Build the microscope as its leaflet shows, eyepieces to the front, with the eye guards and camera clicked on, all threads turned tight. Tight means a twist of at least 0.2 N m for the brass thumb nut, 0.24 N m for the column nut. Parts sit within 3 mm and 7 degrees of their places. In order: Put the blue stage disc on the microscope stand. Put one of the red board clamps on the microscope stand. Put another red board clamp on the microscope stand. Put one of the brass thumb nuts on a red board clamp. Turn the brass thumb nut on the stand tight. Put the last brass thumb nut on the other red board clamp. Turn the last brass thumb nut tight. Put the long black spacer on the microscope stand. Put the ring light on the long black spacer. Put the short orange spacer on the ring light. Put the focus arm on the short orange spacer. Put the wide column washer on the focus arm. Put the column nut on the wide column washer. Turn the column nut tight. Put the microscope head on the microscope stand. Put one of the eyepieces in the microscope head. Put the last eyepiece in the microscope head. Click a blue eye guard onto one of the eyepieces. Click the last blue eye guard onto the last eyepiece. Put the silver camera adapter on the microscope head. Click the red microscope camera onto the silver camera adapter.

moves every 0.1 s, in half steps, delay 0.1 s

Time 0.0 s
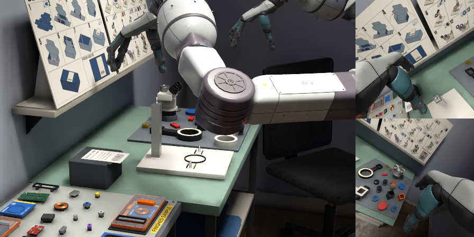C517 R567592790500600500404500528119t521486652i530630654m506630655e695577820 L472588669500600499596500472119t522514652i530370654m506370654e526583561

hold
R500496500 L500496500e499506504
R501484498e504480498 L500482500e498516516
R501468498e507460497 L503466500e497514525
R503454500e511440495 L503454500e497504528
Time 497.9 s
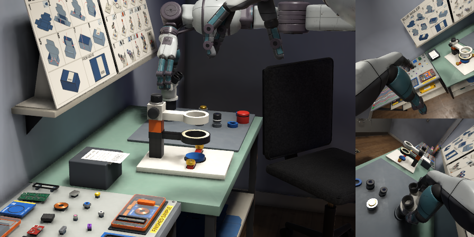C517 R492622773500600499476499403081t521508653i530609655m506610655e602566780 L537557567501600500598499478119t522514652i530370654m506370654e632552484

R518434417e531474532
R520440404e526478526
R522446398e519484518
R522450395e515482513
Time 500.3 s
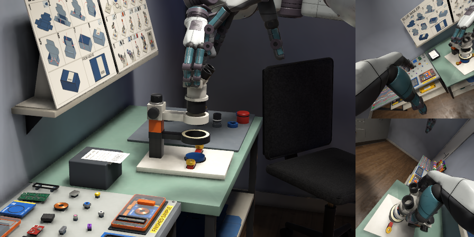C517 R513594666499600499476499403081t522508653i530609655m506610655e595550772 L537557567501600500598499478119t522514652i530370654m506370654e632552484

hold
hold
R502496501500496500500
R500498503500494500500
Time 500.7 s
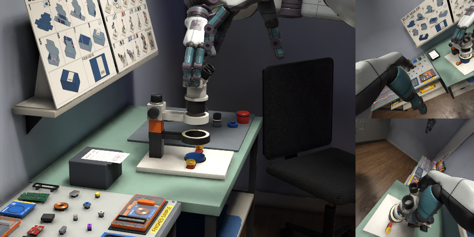C517 R513593666499600499476498403081t522508653i530609655m506610655e595550772 L537557567500600500598500478119t522514652i530370654m506370654e631552484

R500500503499494502500
R502500501
R502504501
R503504500
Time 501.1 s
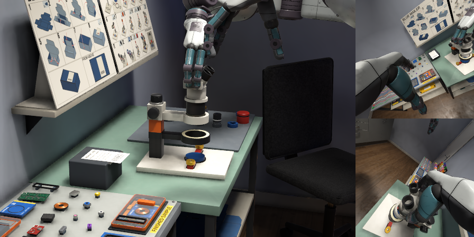C517 R513595666498600498479498402081t522508653i530609655m506610655e595552772 L537557567501600500598499478119t522514652i530370654m506370654e632552484

R502506501
R501504498
R500506500
R502506501e500500500
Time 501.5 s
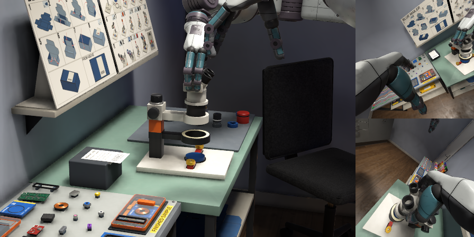C517 R513597666498600498479498402081t522508653i530609655m506610655e595553772 L537557567500600500598499478119t522514652i530370654m506370654e632552484

R502506501e502500501
R502506501e502500501
R502508501e500504500
R502508501i499472497m501486498e500504500
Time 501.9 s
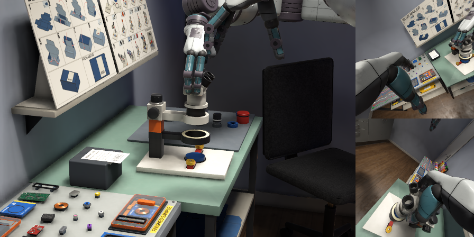C517 R513600667498600498479498402081t522508653i530609655m506610655e595554773 L537557567500600500598499478119t522514652i530370654m506370654e632552484

R502506501e498504499
R502504501e498502499
R502506501e498504499
R502504501500500500500e500504500
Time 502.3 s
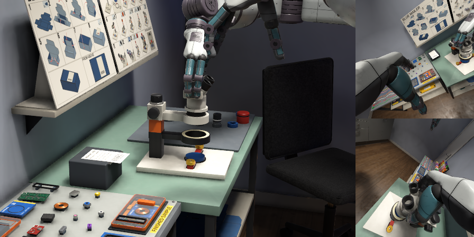C517 R513602667498600498479498402081t522508653i530609655m506610655e595555773 L537557567501600500598499478119t522514652i530370654m506370654e632552484

R503506500e500504500
R501506498e500502500
R501506498e500502500
R500504500e500502500
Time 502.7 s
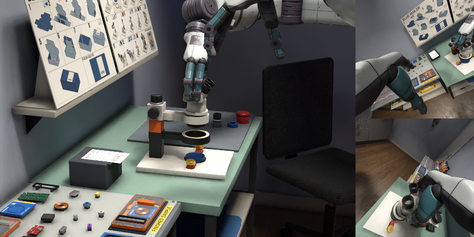C517 R513605667498600498479498402081t521508653i530609655m506610655e595556773 L537557567501600500598499478119t522514652i530370654m506370654e632552484

Re500502500
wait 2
Rt502538495i499473498m500487498
R502502501t501519499i499487500m500494499
Rt500499500i501500500m501500500
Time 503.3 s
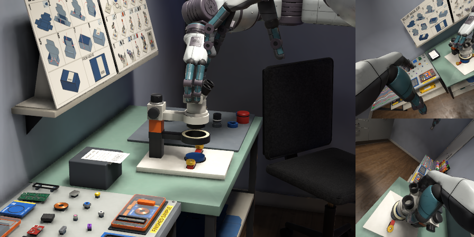C517 R513605667498600498479498402081t521507653i530609655m506610654e595557773 L537557567500600500598499478119t522514652i530370654m506370654e632552484

Ri500501500m500501500
hold
Rt501500500i500501500m500501500
R500500500t500499500i500501500m500501500
Rt500495500i500505500m500505500
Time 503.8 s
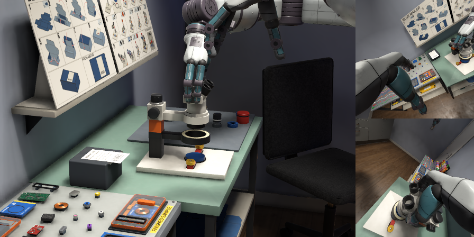C517 R513605667498600498479498402087t521505653i530612655m506612655e595557773 L538557567500600500598500478119t522514652i530370654m506370654e632552484

Rt500491500i500509500m500509500
hold
Ri500502500m500503500
Rt500499500m499499500
